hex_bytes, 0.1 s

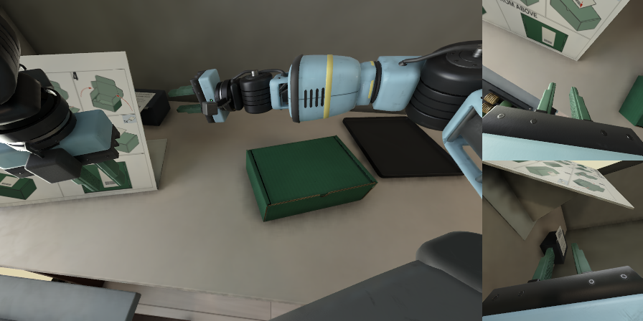R -159 253 429, -94 24 25, -24 -97 5, 34. L -224 252 182, -4 99 14, 95 -1 30, 28. Base. Head -17 48. Camera 394, 0 74 67, 100 0 0

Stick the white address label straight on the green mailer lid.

800800800800800800B0E800800800800800800BED85584B80B800800
